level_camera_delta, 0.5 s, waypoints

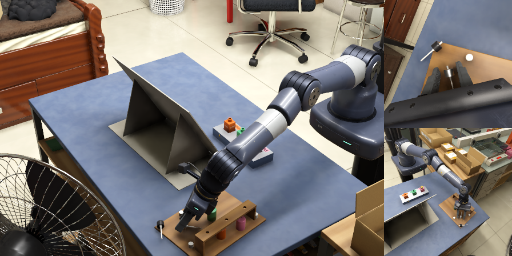R -36 1124 1162, -49 87 0, 25 14 96, 36. Base. Camera 1150, 0 57 82, 100 1 0

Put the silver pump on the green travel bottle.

R500500500500500500464 B500500500
